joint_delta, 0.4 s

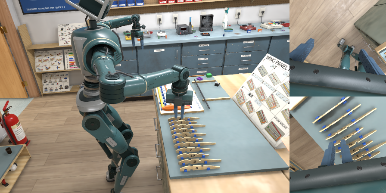R joints 67 90 -74 116 -93 84 -35, 348 -426 99, 1 0 -100, 88 -48 1, 16. L joints 91 93 -79 115 -85 101 -134, 333 445 193, 0 1 -100, 40 -92 -1, 110. Torso joints 426. Base. Camera 60 -1142 637, 16 86 -49, 97 -22 -6

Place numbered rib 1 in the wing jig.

R491520505459510492620500 B500500500
